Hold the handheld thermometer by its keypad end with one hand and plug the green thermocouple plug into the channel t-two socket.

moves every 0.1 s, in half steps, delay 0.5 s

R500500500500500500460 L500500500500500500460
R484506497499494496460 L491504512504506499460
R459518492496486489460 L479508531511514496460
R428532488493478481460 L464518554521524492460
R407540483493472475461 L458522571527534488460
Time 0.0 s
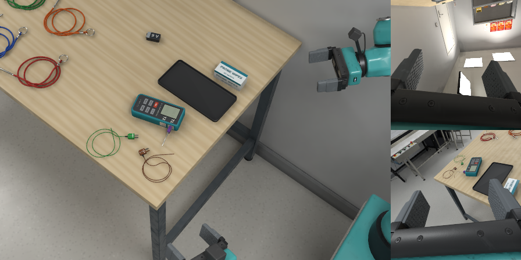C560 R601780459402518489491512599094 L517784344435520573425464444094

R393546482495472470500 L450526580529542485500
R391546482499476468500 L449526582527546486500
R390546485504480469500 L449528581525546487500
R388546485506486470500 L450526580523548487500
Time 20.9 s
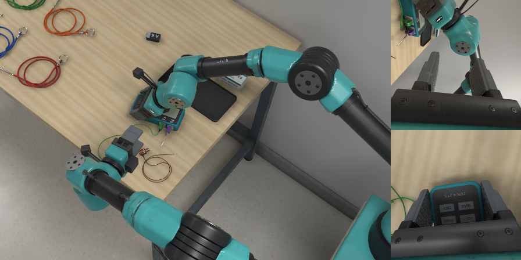C560 R482846470438575522534501594072 L485814427548508587501400508050

hold
hold
R502492499500500500508
R504472499
R506446498
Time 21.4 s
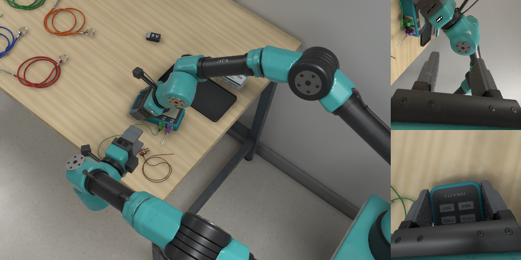C560 R482846471438575522534501594072 L485814427548508587501400508050

R511422496
R519408493
R526404490
R529412492
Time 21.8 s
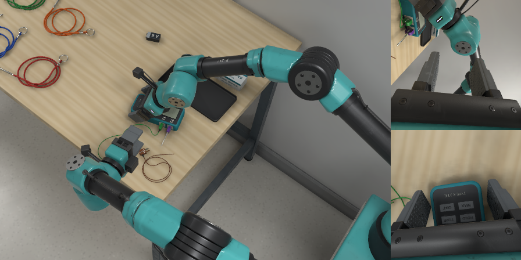C560 R482845470438575521534501594094 L485814427548508587501400508050

R524434491
R515458495
R508482497
R502496499
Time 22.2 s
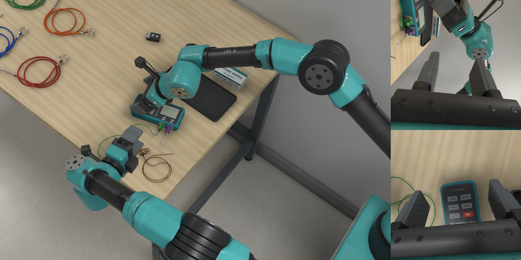C560 R485830470438575522534501594094 L485814427548508587501400508050

hold
hold
hold
hold
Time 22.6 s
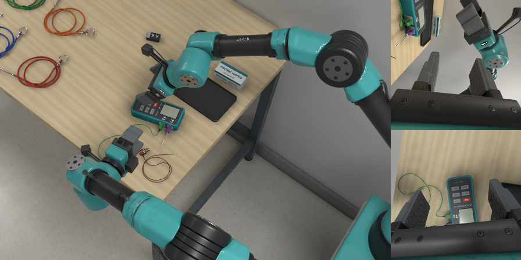C560 R490815468438575522534501594094 L485814427548508587501400508050

hold
hold
hold
hold
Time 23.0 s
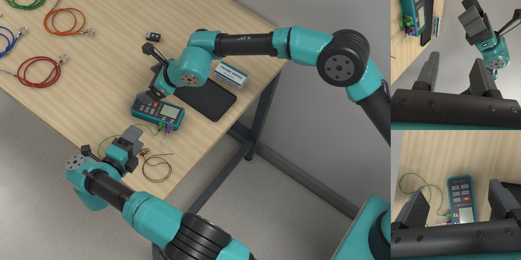C560 R490814468438576521534501594094 L485814427548508587501400508050

hold
hold
hold
hold
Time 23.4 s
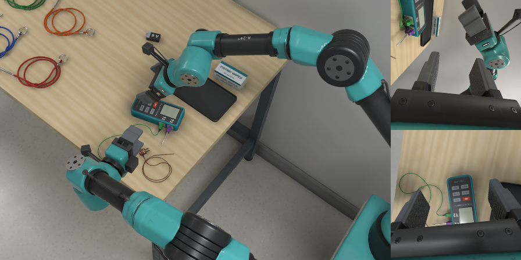C560 R490815468438575522534501594094 L485814427548508587501400508050

done
